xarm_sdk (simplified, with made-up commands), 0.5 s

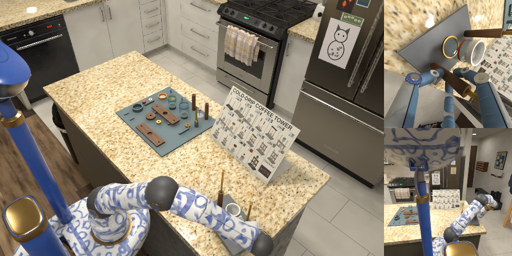R 423 -367 109, 41 47 -78, 82 19 54, 21, tips 0 -18 146, 17 10 146, -13 11 146. Base. Camera -106 -671 1163, 48 55 -68, 75 -66 0
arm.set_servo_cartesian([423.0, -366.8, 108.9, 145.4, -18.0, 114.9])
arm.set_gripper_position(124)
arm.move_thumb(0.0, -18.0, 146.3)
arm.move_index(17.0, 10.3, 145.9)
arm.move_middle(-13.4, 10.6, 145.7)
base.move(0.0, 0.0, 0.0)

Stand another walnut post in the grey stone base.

arm.set_servo_cartesian([423.0, -366.9, 96.7, 145.4, -18.0, 114.4])
arm.set_gripper_position(34)
arm.move_thumb(0.0, -17.0, 145.3)
arm.move_index(12.0, 9.3, 143.9)
arm.move_middle(-10.5, 6.5, 143.6)
